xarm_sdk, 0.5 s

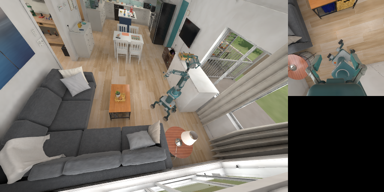R -268 -304 1248, -23 -25 -94, -66 75 -3, 70. Base. Camera 328 -1755 2464, -33 52 -78, 68 71 18
arm.set_servo_cartesian([-268.1, -304.0, 1248.1, -178.0, -19.8, -139.4])
arm.set_gripper_position(850)
base.move(0.0, 0.0, 0.0)

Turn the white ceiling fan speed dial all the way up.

arm.set_servo_cartesian([-268.0, -303.4, 1248.2, -178.0, -19.7, -139.4])
base.move(-167.0, 3.4, 0.8)
